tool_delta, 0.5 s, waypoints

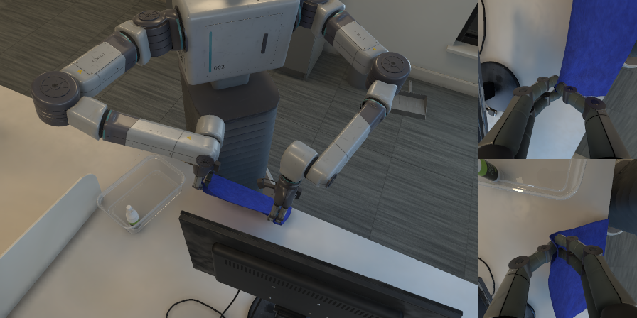R -81 955 628, -13 99 -4, 43 9 90, 0, tips 0 -7 146, 12 4 147, -12 4 148. L 142 953 519, -16 97 -17, 22 21 95, 0, tips 0 6 146, 12 -4 148, -12 0 146. Camera 1080, 3 79 61, 100 -4 0

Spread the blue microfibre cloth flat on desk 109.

R498415553520487501500t500519490i500486493m500485493 L515424564524505502500t500482491i500516492m500510495
